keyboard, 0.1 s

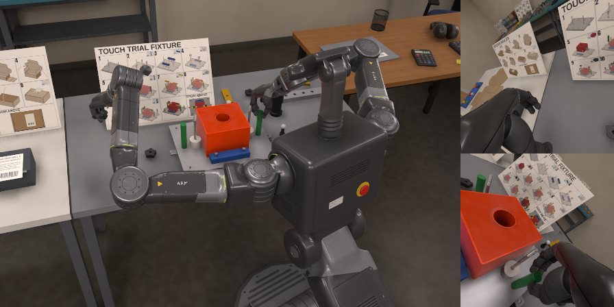R 143 965 1298, 0 100 2, -73 -1 68, 14, tips 14 31 125, 24 60 126, 6 60 126, -10 43 56, -22 42 51. L -337 872 1108, 0 100 0, 86 0 -51, 61, tips 15 -9 125, 24 -85 125, 6 -84 126, -10 -41 66, -22 -40 59. Base. Camera 1084, 2 67 74, 100 -4 0

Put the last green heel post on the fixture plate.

R> r10 z2 thumb 0 -1 0 index 0 2 0 middle 0 2 0 L> x1
